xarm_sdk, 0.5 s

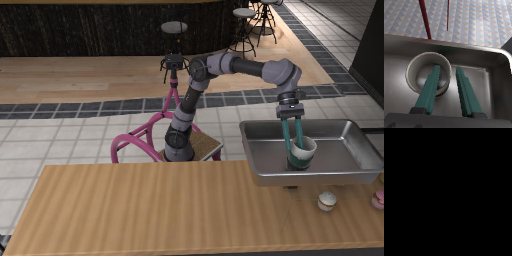R 851 -187 324, 56 -46 -69, -66 -75 -3, 30. Camera 1077 -945 973, -52 58 -63, 74 67 1
arm.set_servo_cartesian([851.0, -186.8, 324.1, -177.5, -46.4, -43.1])
arm.set_gripper_position(314)

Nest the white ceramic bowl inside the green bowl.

arm.set_servo_cartesian([847.3, -183.5, 342.7, -177.5, -46.3, -43.0])
arm.set_gripper_position(340)
